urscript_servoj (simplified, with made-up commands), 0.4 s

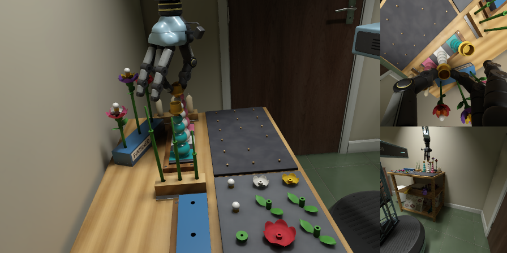R joints -57 49 32 82 154 -54 157, 232 773 1005, -3 5 -100, -46 89 6, 25, tips 0 -24 175, 30 100 175, 0 24 178, -30 100 175. Torso joints 554. Base. Camera -502 951 1252, 86 -24 -46, -31 -94 -10
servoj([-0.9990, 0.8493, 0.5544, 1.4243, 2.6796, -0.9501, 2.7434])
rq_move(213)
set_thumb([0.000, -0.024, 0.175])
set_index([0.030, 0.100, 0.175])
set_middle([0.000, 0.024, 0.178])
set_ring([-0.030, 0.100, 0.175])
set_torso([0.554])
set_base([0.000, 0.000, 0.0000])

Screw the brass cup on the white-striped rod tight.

servoj([-0.9909, 0.8517, 0.5666, 1.4239, 2.6733, -0.9557, 2.7060])
rq_move(209)
set_thumb([0.000, -0.025, 0.175])
set_index([0.030, 0.099, 0.175])
set_middle([0.000, 0.025, 0.178])
set_ring([-0.030, 0.099, 0.175])
